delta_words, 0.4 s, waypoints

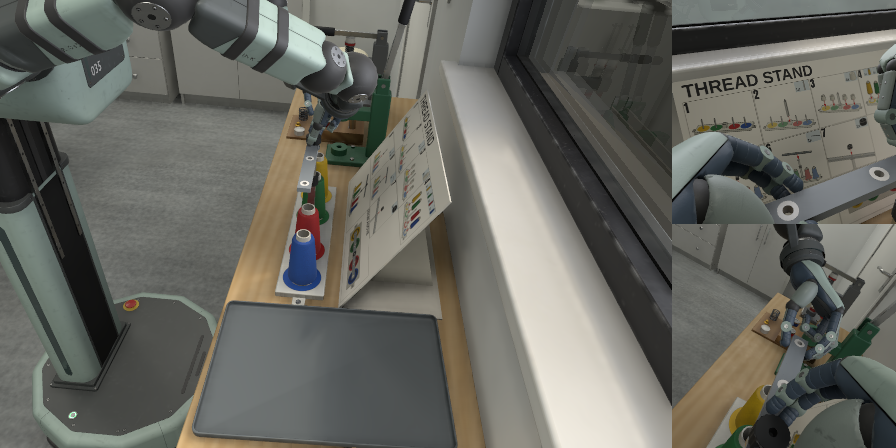R -14 422 787, -37 93 8, 20 -1 98, 26, tips 13 20 105, 20 59 105, 6 59 105, -8 34 56. L -6 438 921, -5 70 -71, -100 0 7, 21, tips 13 -22 105, 20 -56 105, 6 -57 105, -8 -34 55. Base. Camera 1430, 4 62 78, 100 -7 0

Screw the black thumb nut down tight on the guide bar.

R left 1 down 1 cw 3 close 17t501510497i500491499m500495498r500500500 L right 0 close 1t500500500i500500500m500500500r500500501 B500500500
